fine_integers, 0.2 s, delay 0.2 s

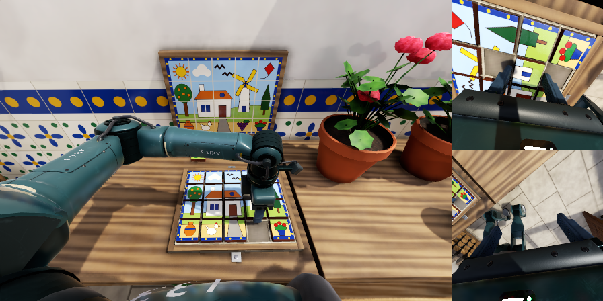R 303 -286 1081, 0 0 -100, 0 -100 0, 110. L 409 65 834, 1 1 -100, -92 -39 -1, 61. Base. Head 22 41. Camera 107 31 1296, 70 28 -66, 37 -93 0
30274,-28588,108121,-31410,20,-10,11000,40915,6522,83407,-26132,17303,-29,6109,0,0,0,3806,7223

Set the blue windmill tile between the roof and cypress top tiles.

30270,-28589,108124,-31413,19,-9,11000,39448,10068,85157,-26204,17203,-27,6109,13,25,-6,3801,7221
